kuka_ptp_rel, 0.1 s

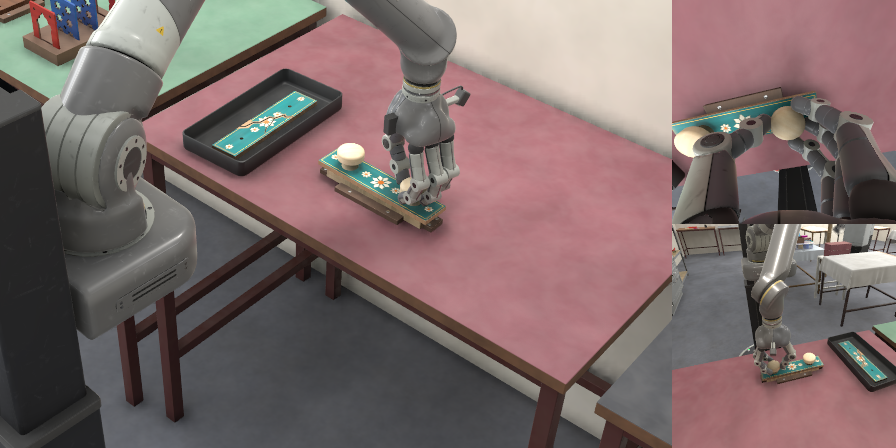R joints -21 55 -36 93 27 54 56, 648 -51 866, 0 -1 -100, -23 -97 1, 41, tips 0 -28 175, 30 17 175, 0 36 179, -30 17 175. Torso joints 809. Base. Camera -555 -961 1988, 58 52 -63, 69 -73 3

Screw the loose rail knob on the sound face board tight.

PTP_REL {A1 -1.69, A2 1.16, A3 -2.66, A4 0.16, A5 2.85, A6 1.29, A7 9.66}
GRIP(25.8)
